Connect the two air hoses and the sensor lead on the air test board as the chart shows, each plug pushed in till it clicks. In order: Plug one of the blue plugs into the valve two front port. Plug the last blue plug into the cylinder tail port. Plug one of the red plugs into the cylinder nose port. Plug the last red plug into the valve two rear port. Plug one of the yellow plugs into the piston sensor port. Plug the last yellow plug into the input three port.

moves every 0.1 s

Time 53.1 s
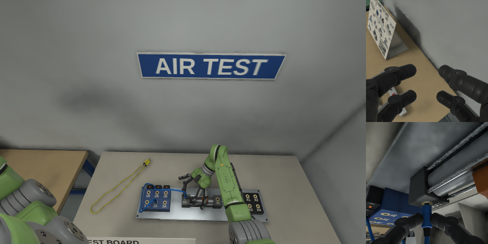C547 R507696318450576459563499423126t518405635i518578644m482510645r482488646e547639268 L332581332438564545559500581026t518521646i518479647m482479647r482521647e401608282

R501511498t500494496i500515492
R501509498t500494495i500514491
hold
Rt500496496i500510492
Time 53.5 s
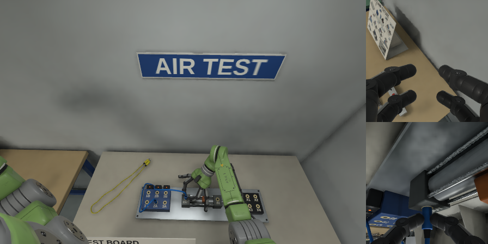C547 R507698318450576459563500423126t518398629i518595634m482510645r482489645e547639268 L332581332438564545559500581026t518521646i518479647m482479647r482521647e401608282

R500505497t500497498
R499501497t500499499
R499498497i500503498
R499496497t500501501
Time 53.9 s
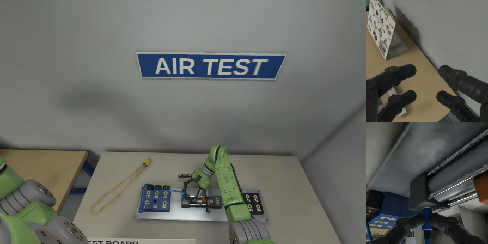C547 R507698317451577459563499423126t518396628i518603628m482510645r482490645e547639267 L332581332438564545559500581026t518521646i518479647m482479647r482521647e401608281

R499495497t500501501
R499494497
hold
hold
